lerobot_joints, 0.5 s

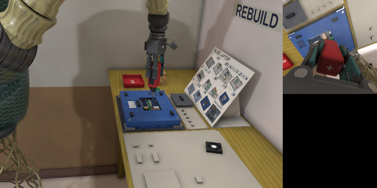R joints 151 26 9 120 -44 -42 -73, 628 -294 203, -1 -1 -100, -97 -25 1, 41. Torso joints 690. Camera -239 -1053 607, 66 63 -40, 71 -71 5
{"j1.pos": 151.0, "j2.pos": 25.6, "j3.pos": 9.0, "j4.pos": 119.5, "j5.pos": -43.5, "j6.pos": -41.9, "j7.pos": -73.4, "grip.pos": 37, "t1.pos": 690.1}

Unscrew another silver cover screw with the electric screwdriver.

{"j1.pos": 150.4, "j2.pos": 25.7, "j3.pos": 8.8, "j4.pos": 119.7, "j5.pos": -43.9, "j6.pos": -40.8, "j7.pos": -73.3, "grip.pos": 28, "t1.pos": 689.4}
